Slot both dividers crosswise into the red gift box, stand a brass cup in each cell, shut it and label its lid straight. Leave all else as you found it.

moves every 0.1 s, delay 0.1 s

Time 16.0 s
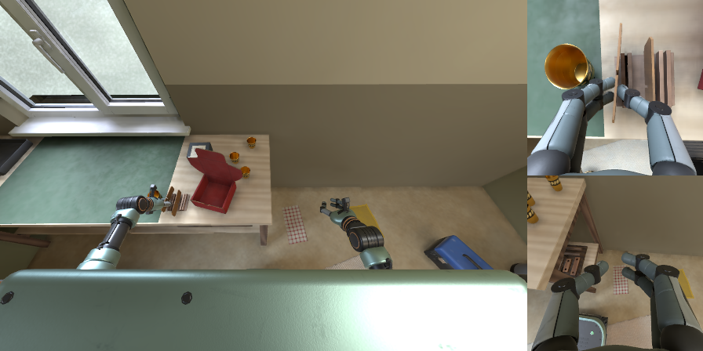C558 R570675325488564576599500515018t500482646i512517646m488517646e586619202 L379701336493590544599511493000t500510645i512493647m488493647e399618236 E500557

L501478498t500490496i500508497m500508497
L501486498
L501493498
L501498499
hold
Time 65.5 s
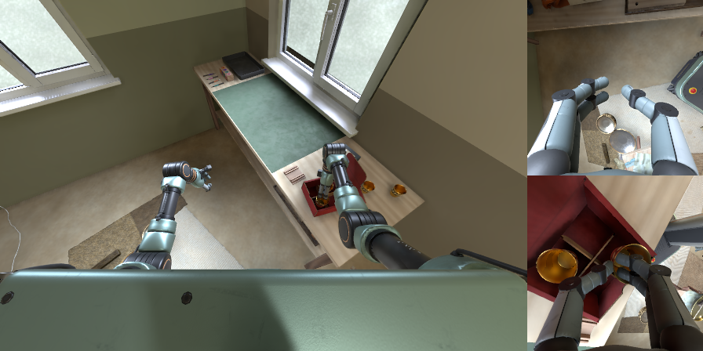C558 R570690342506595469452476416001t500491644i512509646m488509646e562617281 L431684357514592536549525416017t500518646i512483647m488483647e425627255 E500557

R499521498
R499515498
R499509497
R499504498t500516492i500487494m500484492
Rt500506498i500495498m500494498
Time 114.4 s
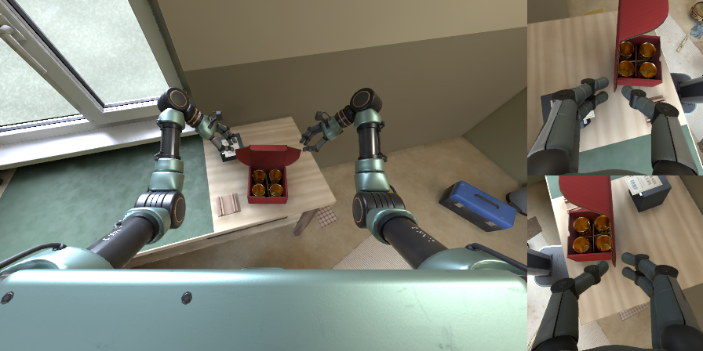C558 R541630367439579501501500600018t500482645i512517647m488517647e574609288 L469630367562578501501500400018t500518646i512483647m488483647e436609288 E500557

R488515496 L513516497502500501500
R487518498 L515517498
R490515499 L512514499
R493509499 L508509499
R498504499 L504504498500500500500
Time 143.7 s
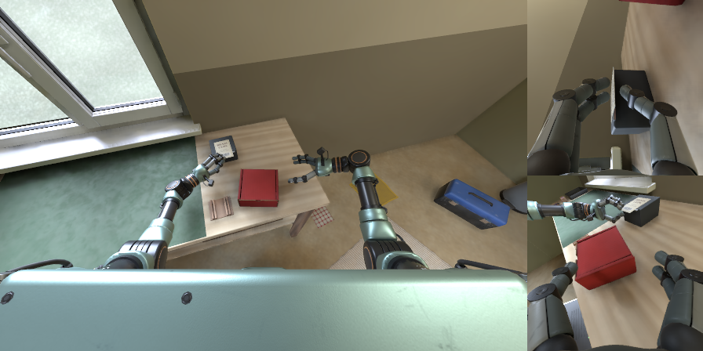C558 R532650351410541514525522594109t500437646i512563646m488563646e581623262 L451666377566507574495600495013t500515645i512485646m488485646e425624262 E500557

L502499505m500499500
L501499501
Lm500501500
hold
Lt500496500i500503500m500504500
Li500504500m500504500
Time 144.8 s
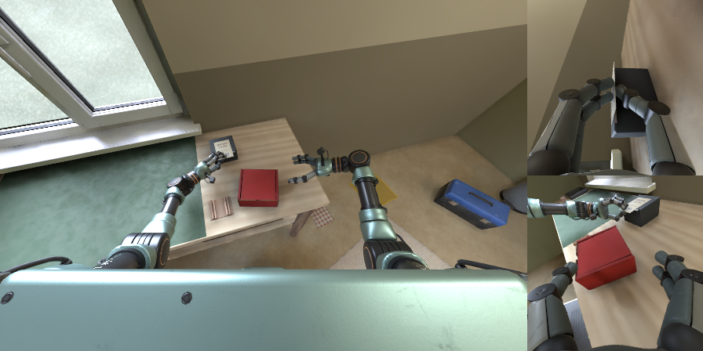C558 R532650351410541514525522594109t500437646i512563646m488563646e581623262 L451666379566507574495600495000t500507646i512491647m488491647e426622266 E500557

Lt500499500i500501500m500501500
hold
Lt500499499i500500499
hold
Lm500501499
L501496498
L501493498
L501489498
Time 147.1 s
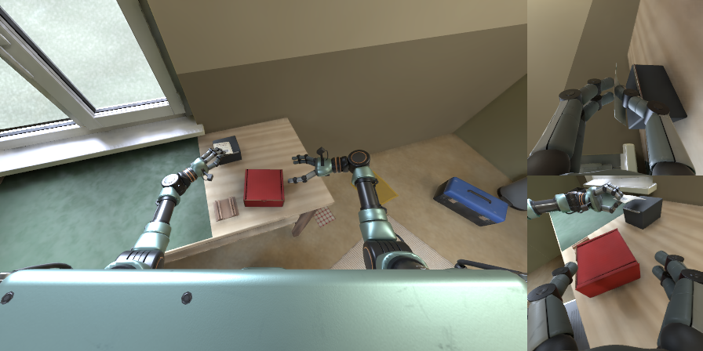C558 R533649351410541514525522594109t500437646i512563646m488563646e583623262 L454655376566507574496600495000t500508645i512491646m488492646e427625256 E500557

hold
hold
hold
hold
hold
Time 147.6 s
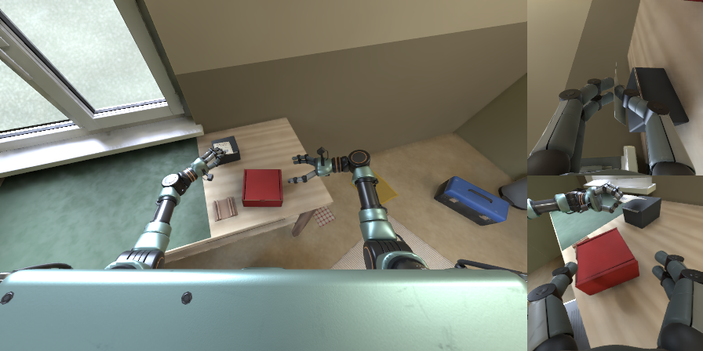C558 R532650351410541514525522594109t500437646i512563646m488563646e581623262 L453655376566507574495600495000t500508645i512491646m488492646e424625256 E500557

hold
hold
R490501499t500502499i500496500m500497500 L506498494499501500500
R478502499t500510499i500488500m500489500 L512496488496502499500
R474502499t500511500i500487501m500488500 L521495478493504499500
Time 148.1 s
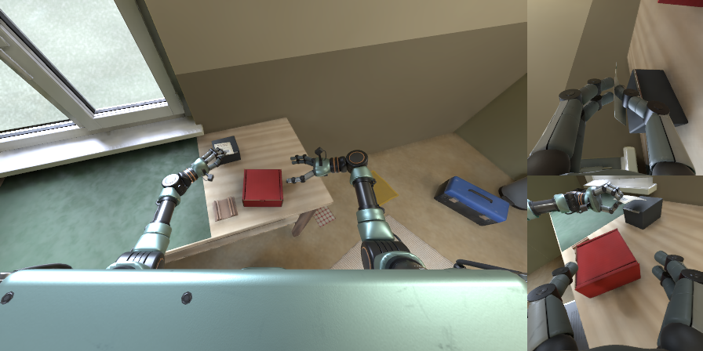C558 R528650351410541514525522594106t500438646i512561646m488561646e579624262 L454654374567508574495600494000t500508645i512491646m488492646e424626255 E500557

R477502499t500510500i500487500m500488500 L530493470491506499500
R486501499t500506500i500487500m500488500 L536492465489508498500
Rt500504500i500488500m500488500 L537492465489508498500
Rt500505500i500495500m500495500 L539492464488508498500
Rt500507500i500496500m500495500 L538492464488508498500
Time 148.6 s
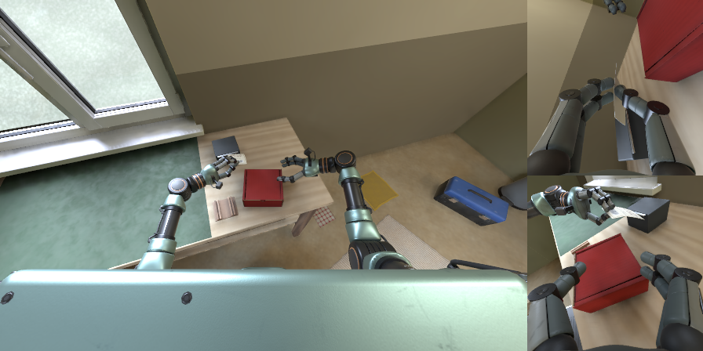C558 R520651351410541514525522594076t500450645i512542646m488543646e572625262 L471651358576519563496597476000t500508645i512491646m488492646e429629243 E500557

Rt500509500m500497500 L538492464489508498500
Rt500499500i500498500 L538492464489508498500
Rt500503500i500494500m500493500 L538492465488508498500
Rt500501500i500499500m500499500 L534494468489508498500
Rt500506500i500498500m500498500 L523501478493506498500
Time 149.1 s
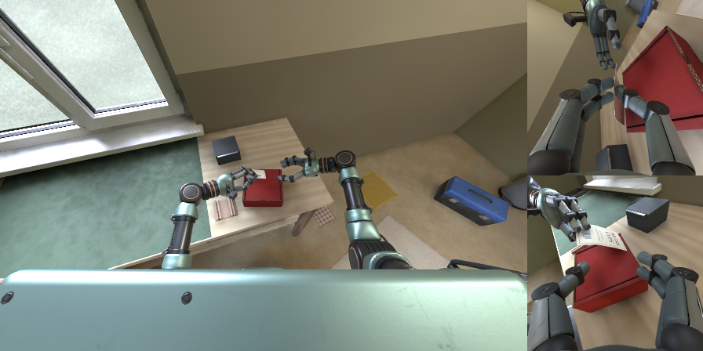C558 R520651352410541514525522594064t500456646i512537646m488537647e572625263 L493647338585528545495589454000t500508645i512491646m488492646e445630231 E500557

Rt500503500i500502500m500502500 L511508489497503499500
Rt500503500 L504507496
Rt500501500
hold
hold
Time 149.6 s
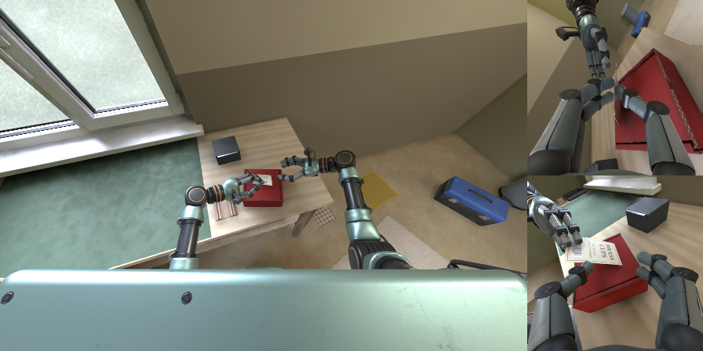C558 R520651352410541514525522594062t500460646i512539646m488539647e572625263 L496649335586529542494587452000t500508645i512491646m488492646e448630230 E500557

hold
hold
L500500499
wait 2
L501500499
hold
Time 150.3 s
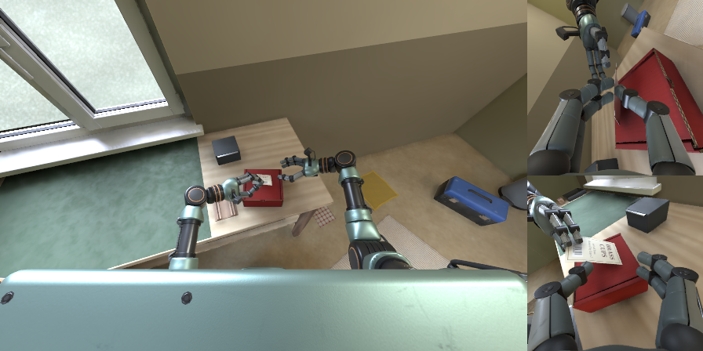C558 R520651351410541514525522594062t500460646i512539646m488539647e572625263 L496649335586529542494587452000t500508645i512491646m488492646e447630230 E500557

hold
Rt500508500i500492500m500492500 L502501500
Rt500512500i500488500m500488500 L502502502500499499500
Rt500512500i500488500m500488500 L502504504500497498500
Rt500504500i500497500m500497500 L503506505500497497500
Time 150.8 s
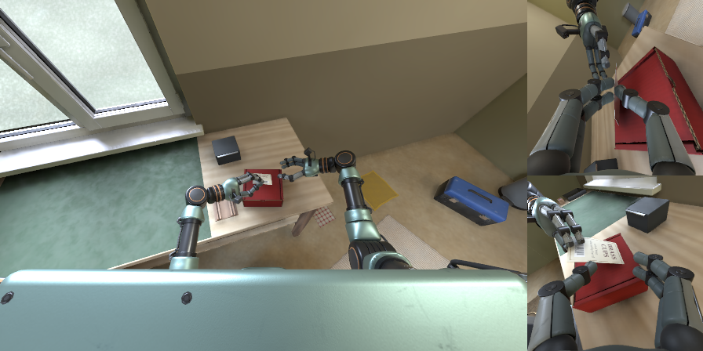C558 R520651351410541514525522594047t500468646i512531647m488531647e572625263 L496650336586528543496587452000t500508645i512491646m488492646e447630230 E500557

Rt500503500i500498500m500498500 L503505504500498497500
Rt500503500i500498500m500498500 L502502503500498498500
Rt500507498i500495499m500495499 L502501501
Rt500502500i500499500m500499500
Rt500499500i500499500m500499500
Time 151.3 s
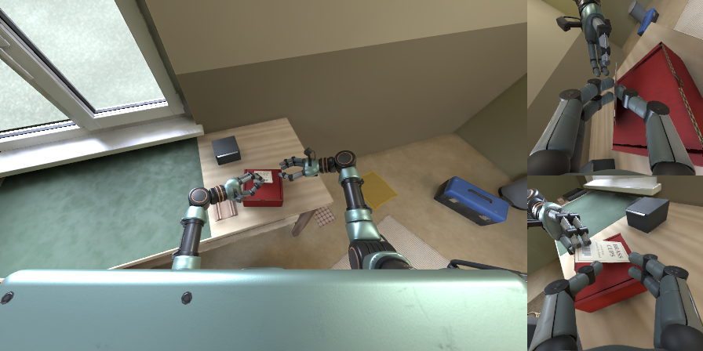C558 R520651351410541514525522594035t500474645i512526646m488526646e572625263 L496652338585524546501587451000t500508645i512491646m488492646e448630231 E500557

hold
R500500498t500504500i500497500m500496500
R496500498t500511500i500489500m500488500
R491501499i500489500
R482502499t500502500i500498500m500498500 L501500498
R474503499t500502500i500498500m500498500 L501500497
R470503498t500502500i500499500m500499500
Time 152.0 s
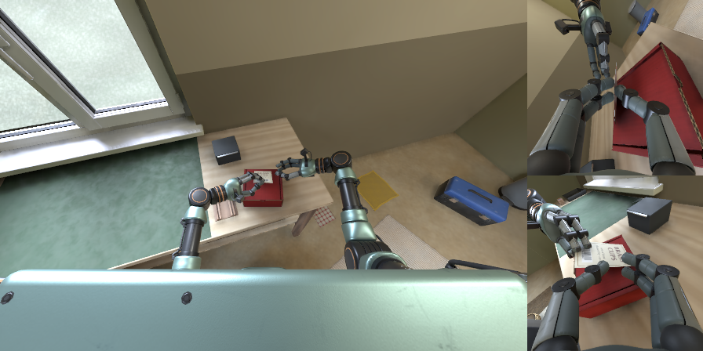C558 R514652351410541514525522594018t500482645i512518646m488517647e565626262 L496652338585525546501587451000t500508645i512491646m488492646e448630230 E500557

R469504498t500506498i500495499m500495499 L501499497500500499500
R475508499t500501500i500499500m500499500 L501499497
R483512499t500503499i500498499m500497499 L502500497
R492514499t500499501i500499500m500499500
R499514499t500501500m500498500
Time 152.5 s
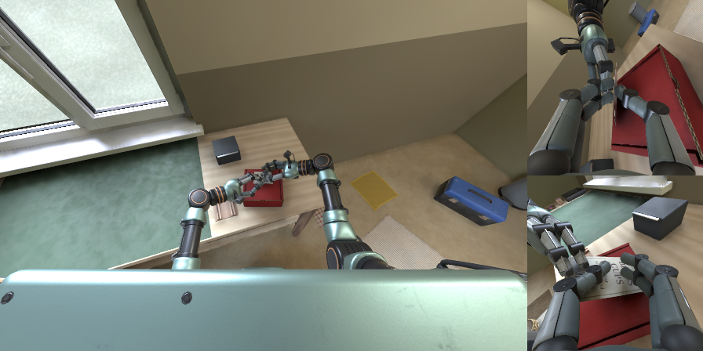C558 R501656351410541514524522594012t500486645i512515646m488514646e557626263 L497652337586524546502587451000t500508645i512491646m488492646e449630230 E500557

R501511499t500504498i500496499m500496499 L501499501
R501507498t500508497i500494498m500494498 L501499504
R501505498t500498501i500500501m500502501 L501499505
L501500505
Rt500493503m500506502
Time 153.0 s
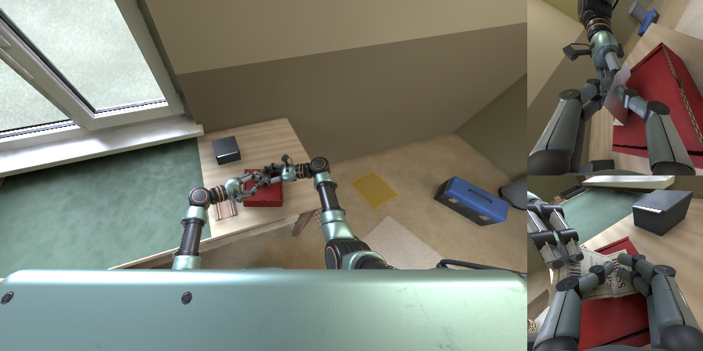C558 R501660351410541514525522594004t500489644i512512646m488510645e557625263 L497652339586524546502587451001t500508645i512489647m488492646e448630232 E500557

R501503499t500494503m500507503 Lt500499500
Rt500494502m500507503
R501503498500500500500m500508503
Rm500509504
Rm500510504 L501500500
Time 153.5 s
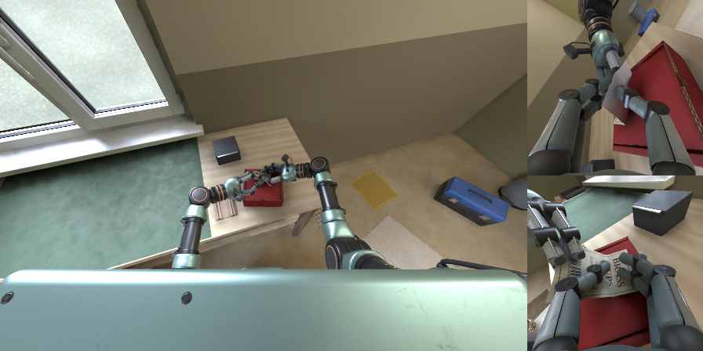C558 R501660352410540514524522594010t500485646i512514647m488510645e557625264 L496652340586524546502587451001t500508645i512488648m488492646e448630233 E500557

Rm500511504
Rm500511504
Rt500498500m500512504
Rm500513504 Lt500499500
R501505498 Li500502500
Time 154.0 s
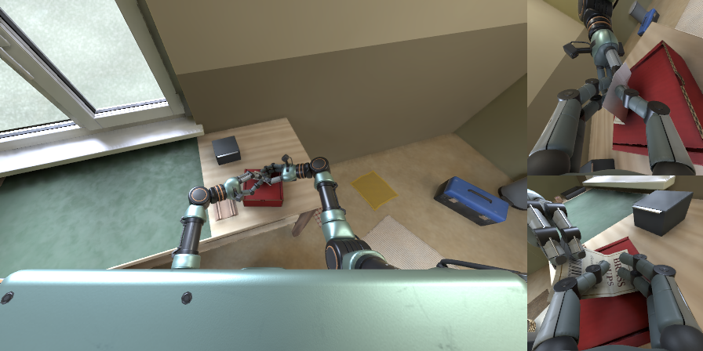C558 R501660352410540514524522595012t500483646i512514647m488511646e557625264 L496652340586524546502587451001t500508646i512488648m488492646e448630233 E500557

R501507498t500499500m500514504 Lt500501500i500499500m500499500
R501508499 Lt500502500i500498500m500498500
Rm500515504 Lt500504500i500497499m500496500
Rm500516505 Lt500505500i500496499m500495500
R501507498t500500499m500517505 Lt500509500i500495499m500494500
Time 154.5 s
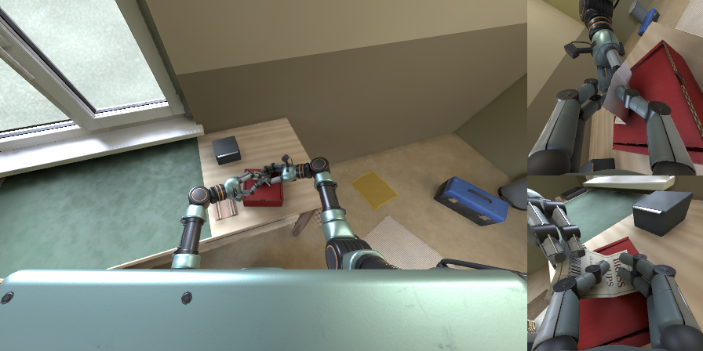C558 R501661352409540514524522595012t500483646i512514647m488510645e557625264 L496652340586524546502587451005t500510645i512485647m488490646e448630233 E500557

Rt500501500m500518506 L503500498t500510501i500498500
Rt500502500m500519506 L504500496t500510501i500501500
L504500491t500508502i500502500
Rm500520505 L503500486t500505501
L501500483t500499500
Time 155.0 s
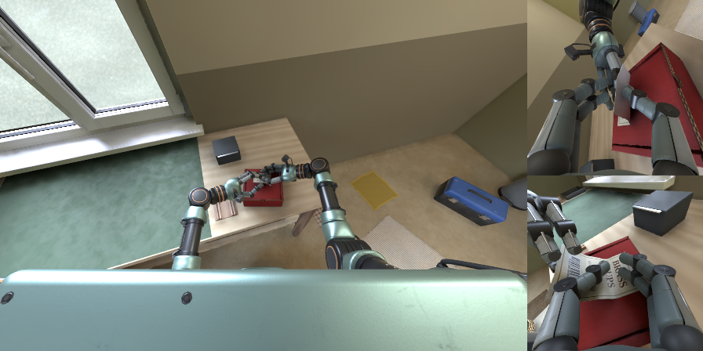C558 R501661352409540514524522595011t500485646i512514647m488512646e557625264 L497652337586524546502587451019t500520646i512484647m488485646e449630229 E500557

Rm500520505 L500500482t500497500
Rm500520505 L501501482t500496500
Rm500521505 L501501483
L501500487
L501500492
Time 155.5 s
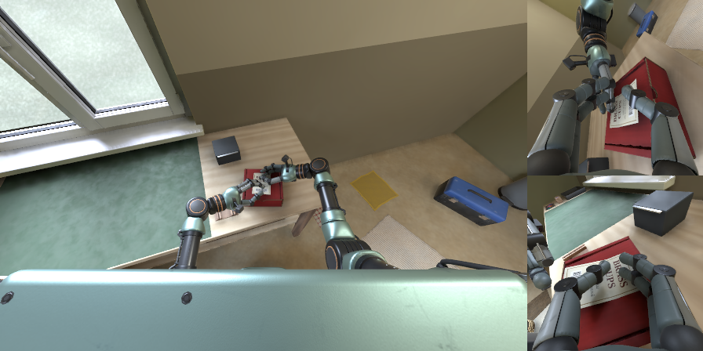C558 R501661352409540514524522595011t500485646i512514647m488512646e557625264 L497652329586524546502587451016t500518646i512484647m488485646e449629222 E500557

R501499500m500522505 L501500496
R501491500
R501490500m500518503
Rm500505500
Rm500487497
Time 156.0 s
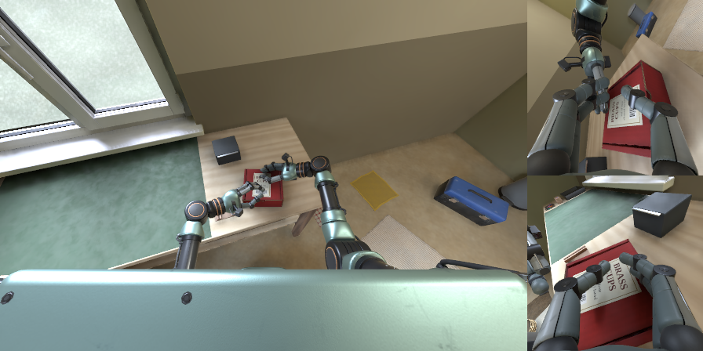C558 R501658351410541514525522594021t500485646i512514647m488532651e557626263 L497652326586524546502587451016t500517646i512484647m488485646e449629219 E500557

Rm500482496
hold
Rm500491498
R496500499 L497498500t500506500i500494500m500493501
R485500498 L486492502t500515500i500485500m500485501
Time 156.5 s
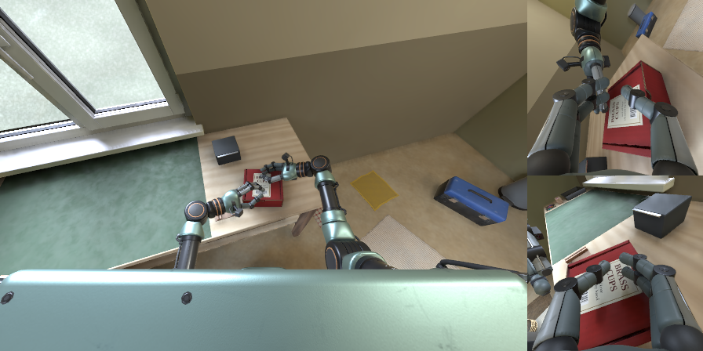C558 R501658351410541514524522594013t500485646i512514647m488516647e557626263 L497652326586524546502587451016t500517646i512484647m488485646e449629219 E500557

R480502497 L473489505t500521500i500479500m500478501
R488508497 L463491507m500483500
R497512498 L457494508m500489499
R502508499 L455495508
R503502499 L458495509
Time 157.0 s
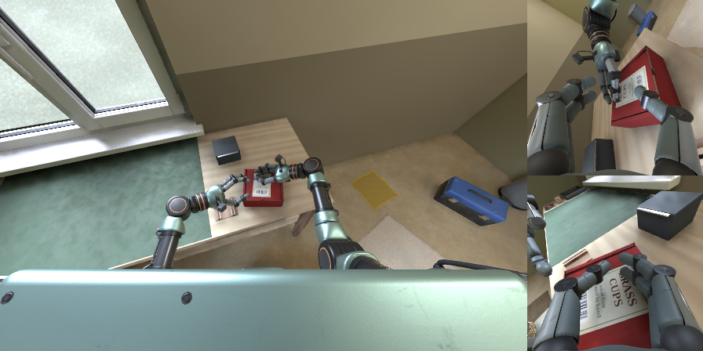C558 R494660351410540514524522594012t500485646i512514647m488513646e553625263 L478648330586524546502587451057t500538646i512464647m488463647e424627223 E500557

R503496498 L461496508
R509491498 L466496507
R525492499m500501500 L477497504
R533498499 L488498501
R522506499
